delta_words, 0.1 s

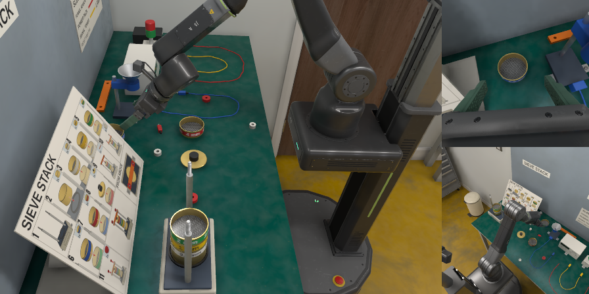R -218 695 873, -66 74 12, 17 0 98, 97. Base. Camera 1602, 4 68 73, 100 -6 0

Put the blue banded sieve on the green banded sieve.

R left 25 down 30 near 1 ccw 1 B500500500
